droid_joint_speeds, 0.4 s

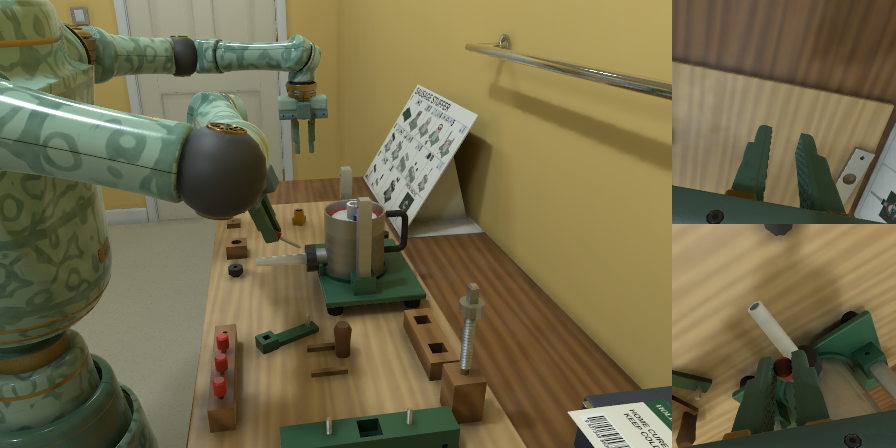R joints 87 18 -93 117 91 -107 153, 427 -4 124, 34 8 -94, 29 94 18, 15. L joints 87 61 -78 88 120 -111 -29, 524 399 158, 1 0 -100, 100 -3 1, 22. Torso joints 296. Base. Camera 412 -822 485, 14 91 -39, 99 -15 -1

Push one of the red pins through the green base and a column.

[0.01, -0.72, -0.44, -0.49, -0.67, -0.32, -0.10, 1.00, 0.00, 0.00, 0.00, 0.00, 0.00, 0.00, 0.00, 0.80, 0.000, 0.000, 0.000, 0.000]
